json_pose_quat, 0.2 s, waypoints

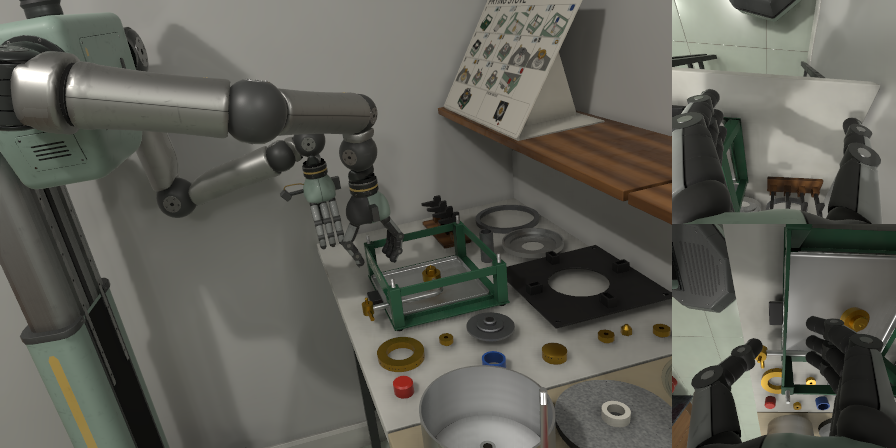R 563 12 924, 0 0 -100, 97 23 0, 49, tips 0 -34 145, 23 33 146, 0 33 146, -23 33 147. L 462 218 915, 1 0 -100, -14 99 0, 126, tips 0 79 143, 23 -76 145, 0 -77 145, -23 -76 145. Base. Camera 526 -1035 1448, -3 92 -38, 99 -4 -17
{"right": {"position": [0.563, 0.012, 0.924], "rotation": [0.001, 0.619, 0.786, 0.000], "gripper": 0.049, "thumb": [0.000, -0.034, 0.145], "index": [0.023, 0.033, 0.146], "middle": [0.000, 0.033, 0.146], "ring": [-0.023, 0.033, 0.147]}, "left": {"position": [0.462, 0.218, 0.915], "rotation": [0.004, -0.068, 0.998, -0.002], "gripper": 0.126, "thumb": [0.000, 0.079, 0.143], "index": [0.023, -0.076, 0.145], "middle": [0.000, -0.077, 0.145], "ring": [-0.023, -0.076, 0.145]}, "base": [0.000, 0.000, 0.000]}

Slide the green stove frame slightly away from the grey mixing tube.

{"right": {"position": [0.565, 0.013, 0.907], "rotation": [-0.003, 0.662, 0.749, -0.003], "gripper": 0.050, "thumb": [0.000, -0.035, 0.145]}, "left": {"thumb": [0.000, 0.078, 0.143], "middle": [0.000, -0.076, 0.145], "ring": [-0.023, -0.077, 0.146]}}
